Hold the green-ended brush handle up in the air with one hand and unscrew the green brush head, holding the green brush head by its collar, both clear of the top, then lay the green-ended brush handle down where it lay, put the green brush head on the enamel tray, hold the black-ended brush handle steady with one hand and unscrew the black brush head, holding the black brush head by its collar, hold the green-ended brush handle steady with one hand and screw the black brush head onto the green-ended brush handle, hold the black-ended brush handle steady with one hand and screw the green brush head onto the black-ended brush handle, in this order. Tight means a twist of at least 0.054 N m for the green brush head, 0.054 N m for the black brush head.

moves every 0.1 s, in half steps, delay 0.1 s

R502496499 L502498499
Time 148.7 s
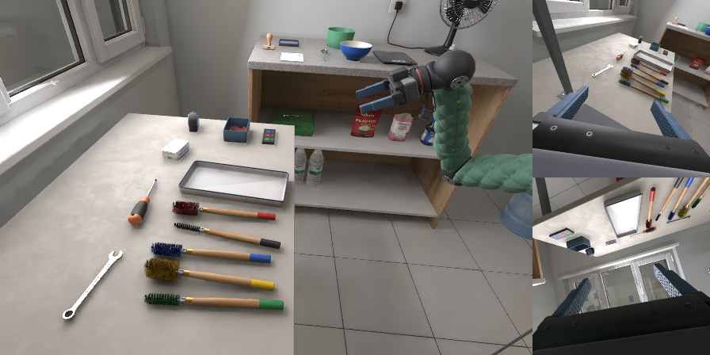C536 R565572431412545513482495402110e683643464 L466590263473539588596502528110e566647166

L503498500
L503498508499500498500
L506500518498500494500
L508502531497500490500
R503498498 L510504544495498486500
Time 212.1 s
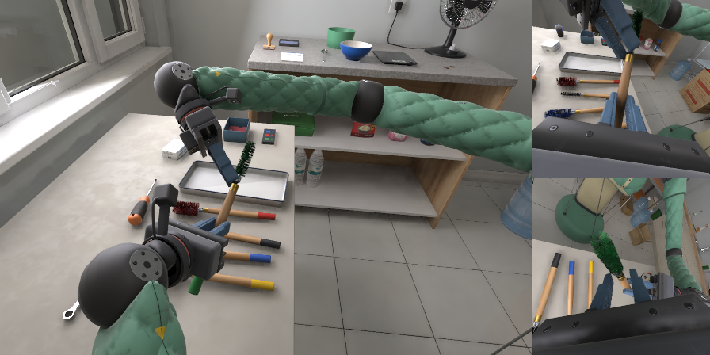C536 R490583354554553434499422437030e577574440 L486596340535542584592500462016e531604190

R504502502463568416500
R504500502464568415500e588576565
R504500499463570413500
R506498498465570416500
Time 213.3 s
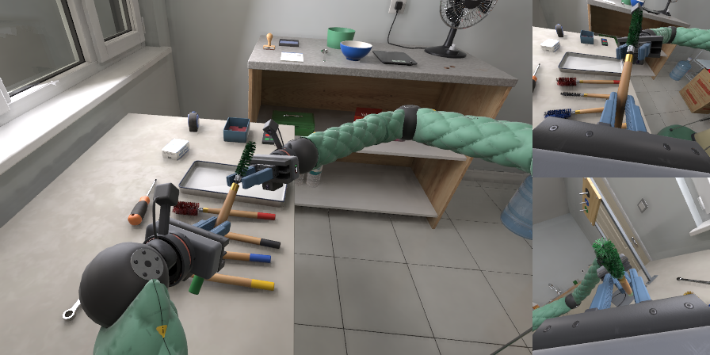C536 R491583355433484428428538558030e628603471 L486596340535542584592500462016e531605190

R505496494476550438500e467502485
R504492495475552436500e445478483
R504494495474554435500e425474473
R504494495474554435500
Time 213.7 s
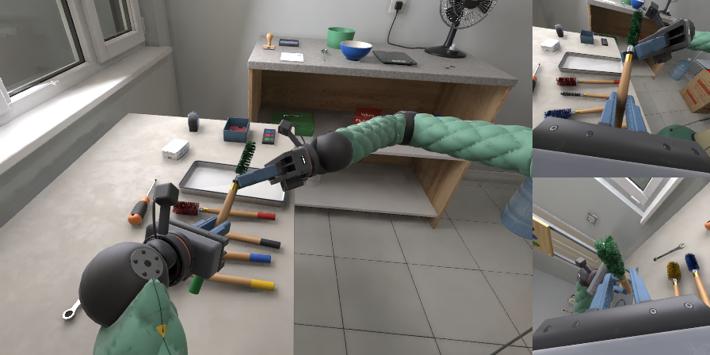C536 R492584355410511458478572565030e623605469 L486596340535542584592500462016e531605190

R504492495475556432500e392466448
R504492495474558427500e383458440
R504490495476554433500e391460436
R505492494481544447500e413470443
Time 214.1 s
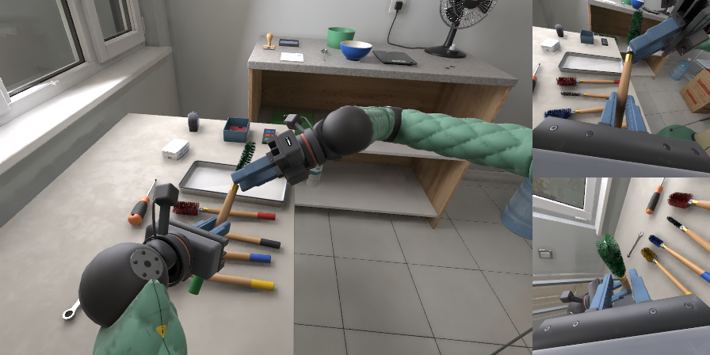C536 R492583355414550487539579546030e604598460 L486596340535542584592500462016e531605190

R505492496489526466500
R503494498497512485500 L503496500
hold
R503496500500500500500
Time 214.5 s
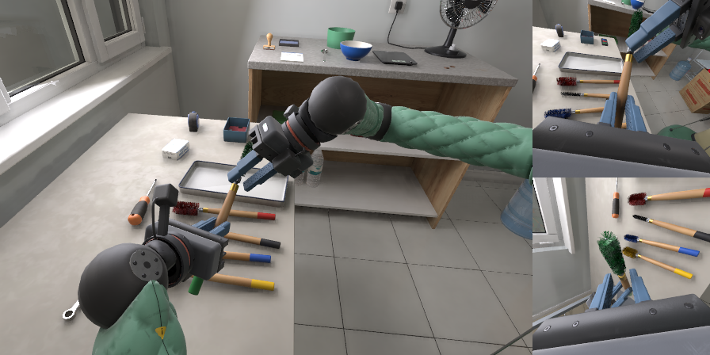C536 R492583354429570498567568528030e593593452 L486596340535542584592500462016e531605190

hold
R502496499
L503496498
R500498500 L503496498
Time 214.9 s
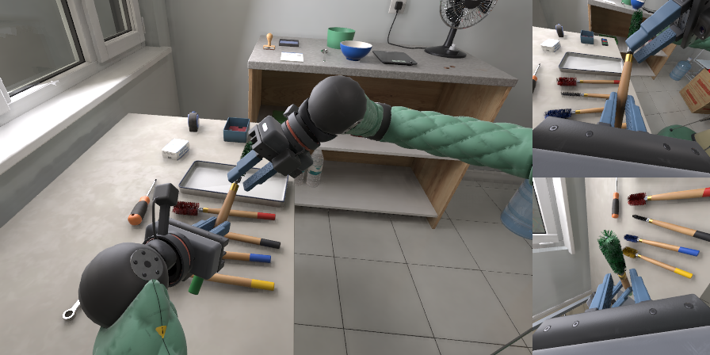C536 R492583354429571498568568528030e592593452 L486596340534542584592500462016e531605190

R498500501500500500470
hold
hold
R502498499
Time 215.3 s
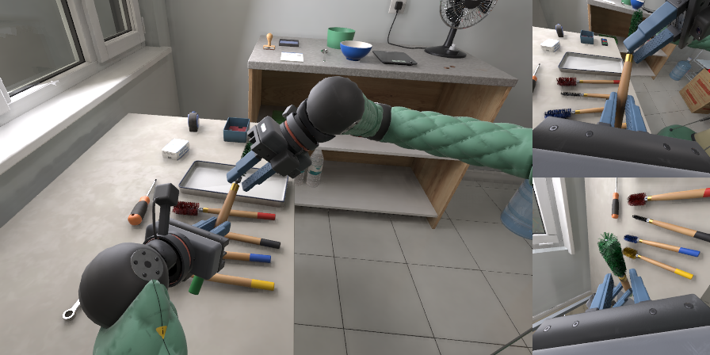C536 R491583354429571498568568528018e592594452 L486596340535542584592500462016e531605190

hold
hold
hold
R502496499505490514500
R503498500513476530500
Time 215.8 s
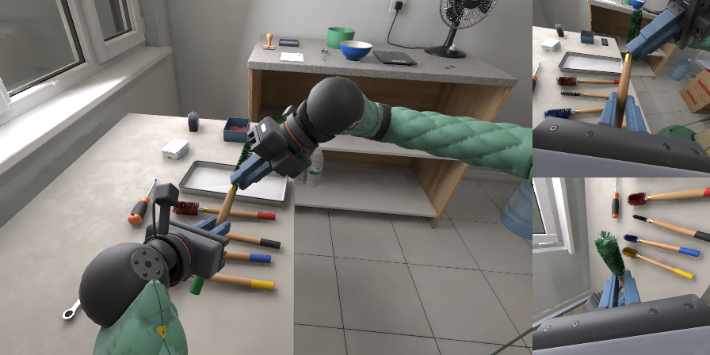C536 R491583354429570498567569528011e592594452 L486596340534542584593500462016e531605190

R502500503520462550500
R502498503525450564500e594542553 L503496500
R501498502529444573500
R503498500530444575500e607542550
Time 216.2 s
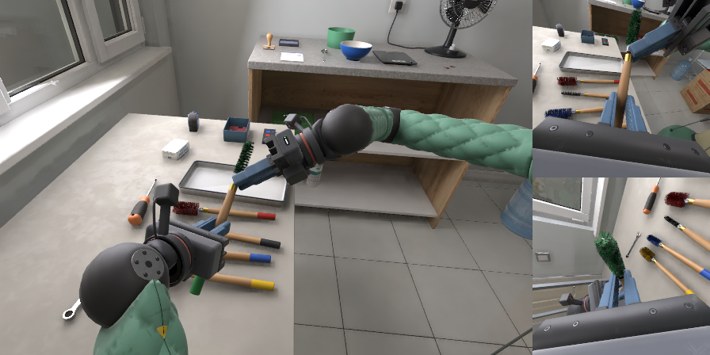C536 R491583354411541482527581552011e605600460 L486596340534542584593500463016e531604190

R503500500529446573500
R502500499529446570500
R502500499529448570500 L502496496
R502498499527448570500
